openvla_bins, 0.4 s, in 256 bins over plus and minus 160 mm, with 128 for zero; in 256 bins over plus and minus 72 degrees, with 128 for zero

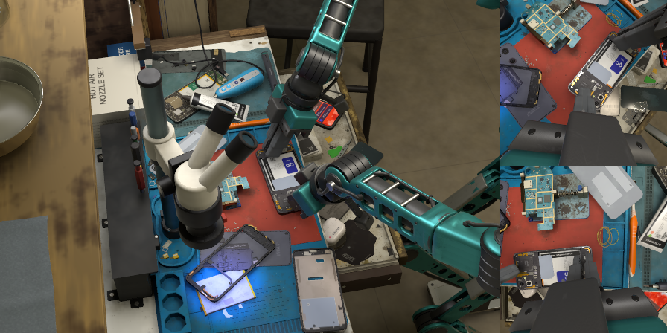R 43 -36 1538, -36 70 62, -35 -72 60, 9. L 85 64 1454, -35 25 90, 72 -54 43, 0. Camera 1192, -2 -63 -77

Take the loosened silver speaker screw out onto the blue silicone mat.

127 129 128 128 128 128 1 128 128 128 128 128 128 0
